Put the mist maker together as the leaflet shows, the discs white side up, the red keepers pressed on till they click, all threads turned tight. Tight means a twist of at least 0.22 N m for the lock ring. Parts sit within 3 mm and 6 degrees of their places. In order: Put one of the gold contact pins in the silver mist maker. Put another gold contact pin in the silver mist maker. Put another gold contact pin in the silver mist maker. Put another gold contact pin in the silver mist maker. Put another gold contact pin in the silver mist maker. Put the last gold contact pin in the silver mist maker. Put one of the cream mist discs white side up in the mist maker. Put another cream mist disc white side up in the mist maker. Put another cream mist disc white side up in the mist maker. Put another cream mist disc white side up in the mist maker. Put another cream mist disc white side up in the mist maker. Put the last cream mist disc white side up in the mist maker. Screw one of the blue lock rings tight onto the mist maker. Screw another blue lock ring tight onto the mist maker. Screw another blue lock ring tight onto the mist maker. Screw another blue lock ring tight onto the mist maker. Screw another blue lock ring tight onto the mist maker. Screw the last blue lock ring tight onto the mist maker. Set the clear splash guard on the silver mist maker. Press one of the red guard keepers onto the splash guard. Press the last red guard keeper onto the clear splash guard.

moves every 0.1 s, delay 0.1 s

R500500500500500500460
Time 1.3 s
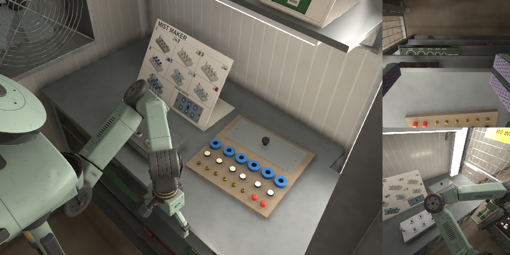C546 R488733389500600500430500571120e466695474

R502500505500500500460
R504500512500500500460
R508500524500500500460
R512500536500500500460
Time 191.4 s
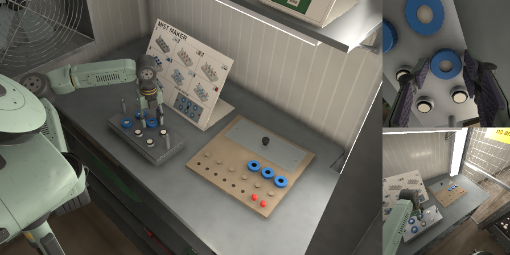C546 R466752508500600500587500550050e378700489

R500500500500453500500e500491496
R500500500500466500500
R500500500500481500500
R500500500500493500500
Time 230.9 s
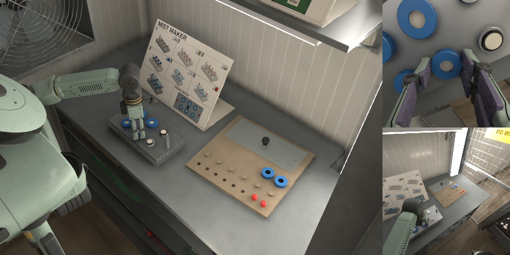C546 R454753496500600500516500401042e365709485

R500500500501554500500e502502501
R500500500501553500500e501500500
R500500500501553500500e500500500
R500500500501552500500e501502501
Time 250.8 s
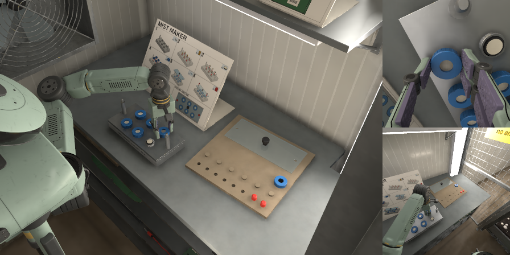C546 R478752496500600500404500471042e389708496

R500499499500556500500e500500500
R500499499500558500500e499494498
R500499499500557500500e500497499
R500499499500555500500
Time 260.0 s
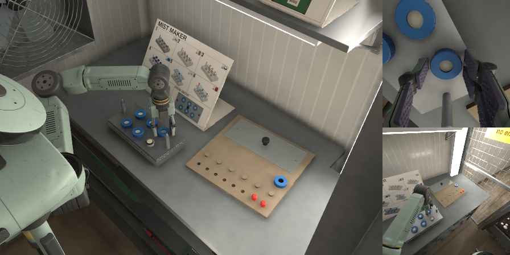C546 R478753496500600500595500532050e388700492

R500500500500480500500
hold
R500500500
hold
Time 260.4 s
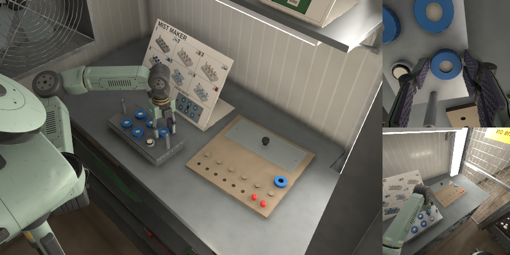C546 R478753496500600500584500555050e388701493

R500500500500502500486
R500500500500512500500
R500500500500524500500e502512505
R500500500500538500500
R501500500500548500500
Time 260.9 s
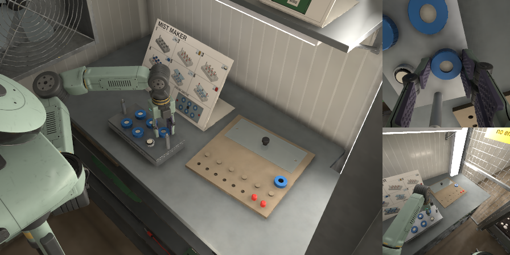C546 R478753496500600500591500541043e388703493

R501500500500553500500
R501500500500553500492e502508503
R500500500500553500500e501503501
R500500500500553500500e500501500
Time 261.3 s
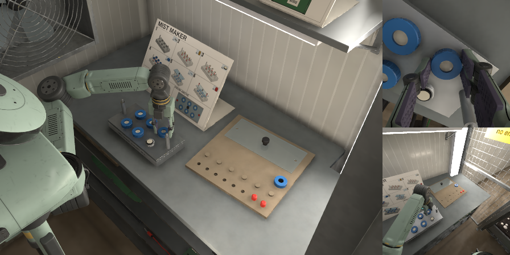C546 R478753496500600500596500471042e389709496

R501500500500554500500e500497499
R501500500500554500500
R501500500500554500500e501499500
R501500500500554500500e500497499
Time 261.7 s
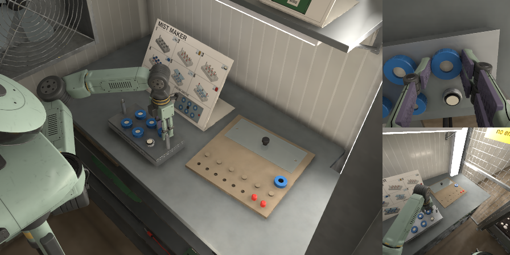C546 R478753496500600500551500414042e389709496

R501500500500554500500
R501500500500554500500e499497499
R501500500500553500500
R500500499500553500500e501502501
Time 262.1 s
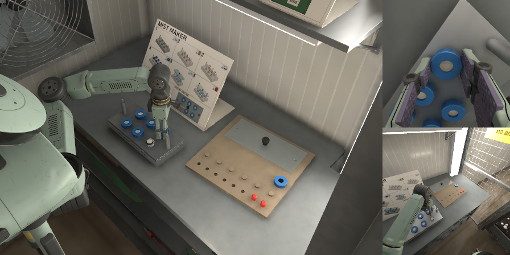C546 R478753496500600500477500403042e389709496

R500500499500553500500e500497499
R500500499500553500500
R500500499500545500500e501501500
R500499500500535500500e499494498
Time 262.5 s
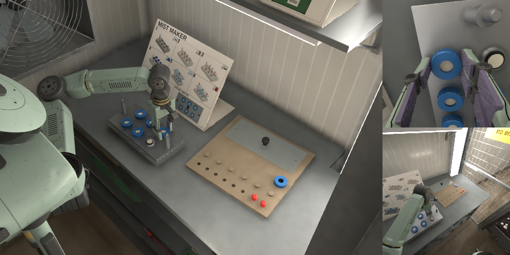C546 R478753496500600500417500444042e389709496

R500499499500525500500
R500499500500518500500
R500499499500516500500
R500499499500515500500
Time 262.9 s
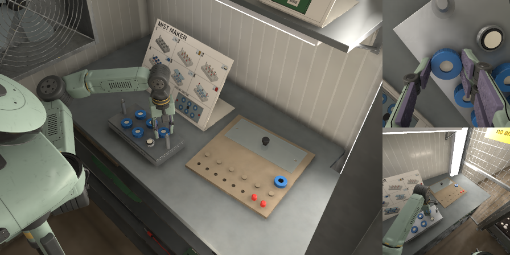C546 R478753496500600500402500480042e389708495

R500499499500514500500
R500499500500515500500
R500499500500515500500e501500500
R500499500500515500500e499491497
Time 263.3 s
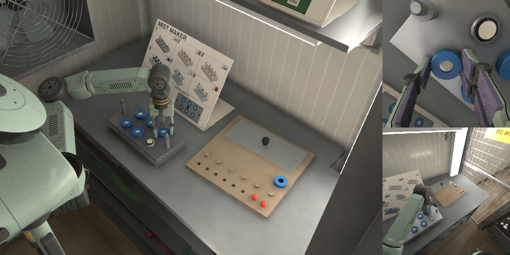C546 R478753496500600500400500502042e389710496

R500499500500514500500e498487496
R500499500500515500500
R500499500500515500500
R500499500500515500500
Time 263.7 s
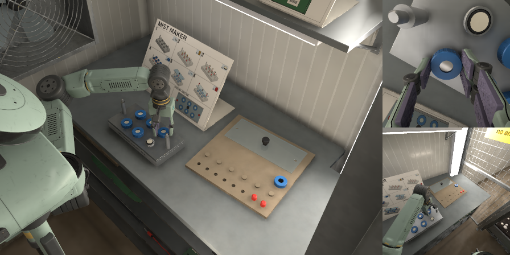C546 R478753496500600500402500522042e389707495

R500499500500512500500
R500500500500496500500
hold
hold
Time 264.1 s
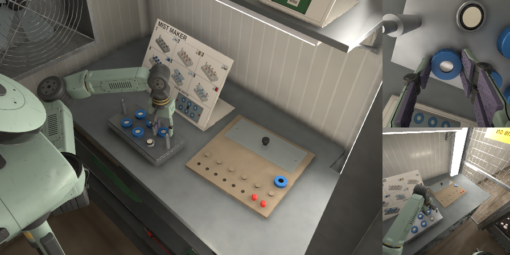C546 R478753496500600500405500532042e389709496

hold
hold
R500500500500499500510
hold
hold
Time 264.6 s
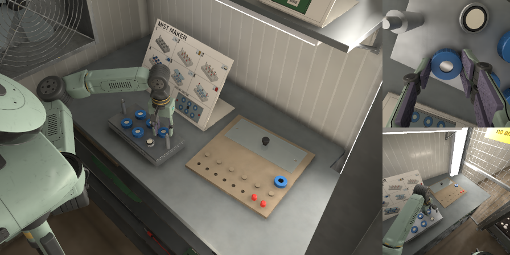C546 R478753496500600500404500528043e389708496

hold
R500496500
R500488500
R501477499
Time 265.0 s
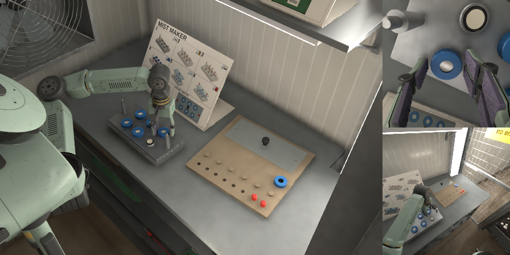C546 R478752496500600500404500528052e389708495

R503464498500499500500
R510455495500496500500
R520451490500491500500
R533457483500483500504
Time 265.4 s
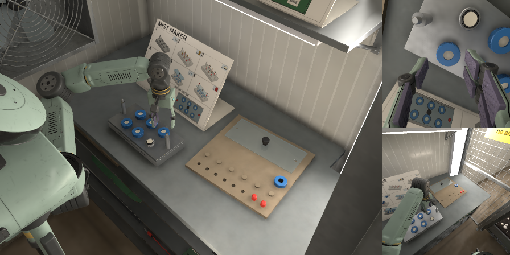C546 R479739495501600500403501525052e392701494

R545469477500474500500
R553483473500467500500e553476492
R558493471500464500500e558487493
R560498470500462500500e562499495
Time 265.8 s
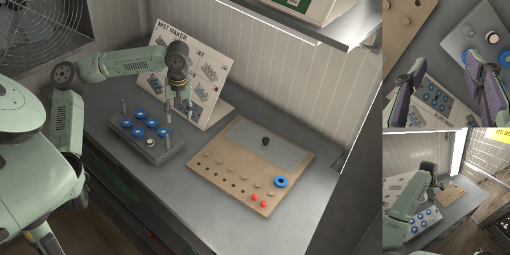C546 R496725487500600500400500492056e409689491

R559501470500462500500e560501491
R560501470500462499500e562505488
R560502470501462499500e561503482
R560503470501462499500
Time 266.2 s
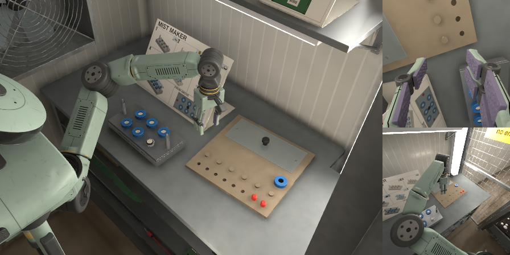C546 R520725475499600500418499443056e435689487

R560504470501462499500
R559506471501463499500
R559510471501463499500
R558515471500463499500
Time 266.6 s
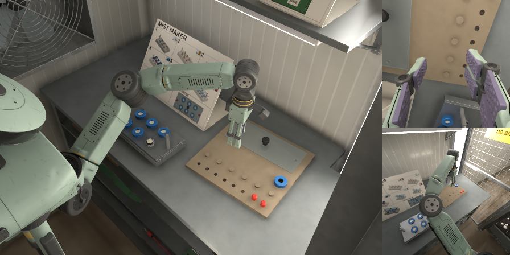C546 R545726462499600500459500409056e459688475

R557520472500462499500
R555527474501465499500
R547535477501472499500
R538541482501480499500
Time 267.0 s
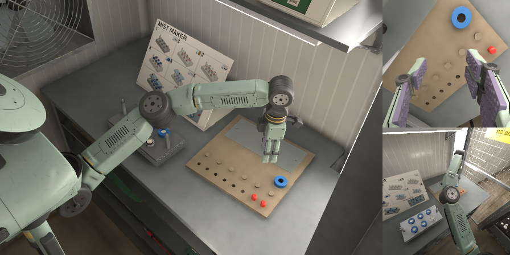C546 R568733451499600499510500400056e481695456

R526544489501489499500
R516541495501495499500
R507533499
R502520500
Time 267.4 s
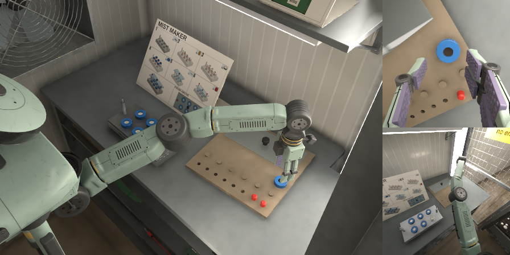C546 R580749445499600500529500404056e491705446

R500510501
R500503501
hold
hold
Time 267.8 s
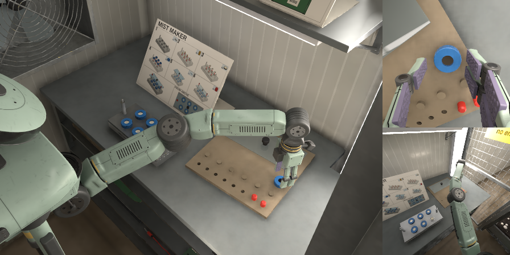C546 R580755445500600500529500404056e491707448

R500505499
R499509498
R499512498
R500509499
